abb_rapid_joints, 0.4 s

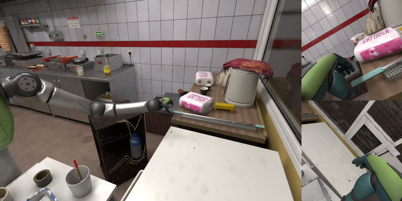R joints 129 18 -69 76 98 -99 39, 462 0 1470, 0 0 -100, 88 47 0, 96, tips 15 -12 123, 21 106 124, 4 106 125, -13 107 122, -28 104 102. L joints 20 46 22 53 -32 -58 82, 402 894 914, 8 53 -85, 21 -84 -50, 38, tips 15 -20 124, 21 -73 125, 4 -73 126, -12 -74 122, -27 -76 109. Camera 891 57 1459, -56 70 -44, 80 60 -4
T_ROB_R: MoveAbsJ [129.2,17.6,-68.6,76.2,98.1,-99.3,39.0], vmax, fine, tool0;
T_ROB_R: g_MoveTo 96.0;
T_ROB_R: Set_thumb [14.9,-12.0,123.1];
T_ROB_R: Set_index [21.1,105.6,124.2];
T_ROB_R: Set_middle [3.9,106.3,125.3];
T_ROB_R: Set_ring [-12.6,106.7,121.6];
T_ROB_R: Set_little [-28.2,104.3,102.2];
T_ROB_L: MoveAbsJ [20.0,46.0,21.9,52.7,-31.6,-58.5,82.2], vmax, fine, tool0;
T_ROB_L: g_MoveTo 37.7;
T_ROB_L: Set_thumb [14.7,-20.4,124.5];
T_ROB_L: Set_index [21.1,-72.7,125.3];
T_ROB_L: Set_middle [3.9,-73.5,125.6];
T_ROB_L: Set_ring [-12.3,-73.8,121.7];
T_ROB_L: Set_little [-27.4,-75.8,109.3];

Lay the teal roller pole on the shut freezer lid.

T_ROB_L: MoveAbsJ [23.5,46.1,19.6,44.6,-34.7,-53.8,86.3], vmax, fine, tool0;
T_ROB_L: g_MoveTo 37.5;
T_ROB_L: Set_thumb [14.9,-20.3,124.5];
T_ROB_L: Set_index [21.1,-73.3,126.0];
T_ROB_L: Set_middle [4.0,-73.6,125.6];
T_ROB_L: Set_ring [-12.3,-73.9,121.7];
T_ROB_L: Set_little [-27.5,-75.9,109.3];
